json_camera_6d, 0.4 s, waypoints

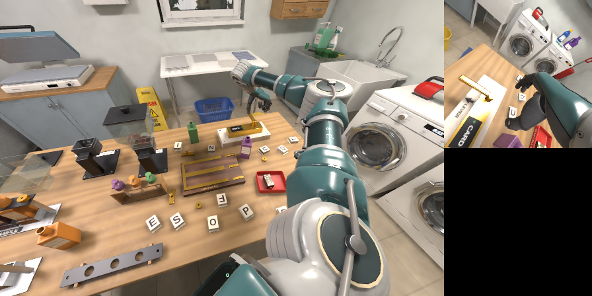R 176 -191 747, 0 68 73, 97 -19 17, 70, tips 15 4 124, 24 89 125, 6 89 125, -10 40 66, -21 39 60. Base. Head -41 47. Camera 634, 0 -68 -73
{"arm": {"position": [0.176, -0.191, 0.747], "rotation": [-0.255, -0.707, 0.660, 0.967, -0.188, 0.172], "gripper": 0.070, "thumb": [0.015, 0.004, 0.124], "index": [0.024, 0.089, 0.125], "middle": [0.006, 0.089, 0.125], "ring": [-0.010, 0.040, 0.066], "little": [-0.021, 0.039, 0.060]}, "base": [0.000, 0.000, 0.000], "head": [-0.720, 0.820]}

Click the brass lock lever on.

{"done": true}
